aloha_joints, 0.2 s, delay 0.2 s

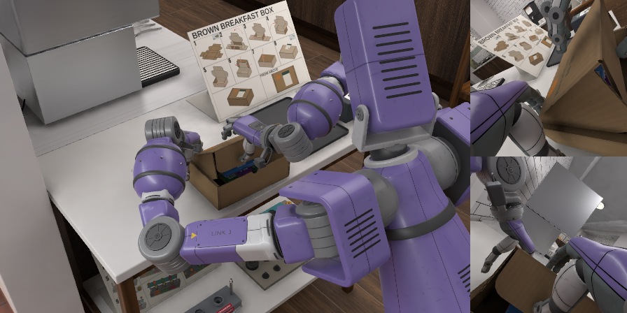R joints 136 8 -102 122 33 -100 111, 502 86 1001, 53 2 -85, 85 5 53, 59, tips 15 11 125, 21 84 126, 4 86 125, -13 83 122. L joints 93 47 -49 93 83 -69 -17, 591 166 924, 5 -7 -100, -61 79 -9, 75, tips 15 -2 125, 20 -93 125, 4 -91 126, -13 -91 121. Torso joints 352. Base. Camera -370 709 1783, 65 -46 -60, -59 -81 -2
[1.628, 0.825, -0.853, 1.617, 1.453, -1.206, -0.302, 0.78, 0.015, -0.002, 0.125, 0.020, -0.093, 0.125, 0.004, -0.091, 0.126, -0.013, -0.091, 0.121, 2.375, 0.143, -1.781, 2.121, 0.575, -1.749, 1.941, 0.61, 0.015, 0.011, 0.125, 0.021, 0.084, 0.126, 0.004, 0.086, 0.125, -0.013, 0.083, 0.122, 0.352, 0.000, 0.000, 0.000]

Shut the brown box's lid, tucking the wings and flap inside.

[1.618, 0.824, -0.855, 1.616, 1.456, -1.200, -0.314, 0.76, 0.015, -0.002, 0.125, 0.022, -0.089, 0.126, 0.005, -0.091, 0.126, -0.013, -0.091, 0.121, 2.330, 0.077, -1.931, 2.163, 0.378, -1.855, 2.074, 0.41, 0.016, 0.017, 0.124, 0.021, 0.079, 0.125, 0.004, 0.081, 0.124, -0.013, 0.079, 0.122, 0.356, 0.000, 0.000, 0.000]
